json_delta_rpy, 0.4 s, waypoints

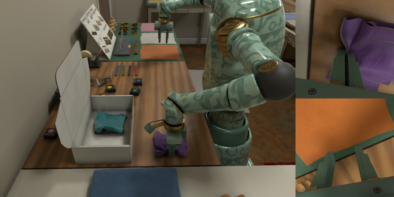R 417 -368 113, 0 -1 -100, -100 1 0, 35. L 259 468 14, 0 -2 -100, 20 -98 2, 3. Base. Camera 224 1051 648, 17 -81 -57, -98 -20 0

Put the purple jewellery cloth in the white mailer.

{"right": {"position": {"x": 0.6, "y": 0.5, "z": -0.3}}, "left": {"position": {"x": -0.1, "y": -0.9, "z": -1.3}, "rotation": {"roll": 0.0, "pitch": 0.0, "yaw": -0.1}, "grip": 0.00}, "base": {"forward": 0.3, "left": 0.3, "turn_left": 0.0}}
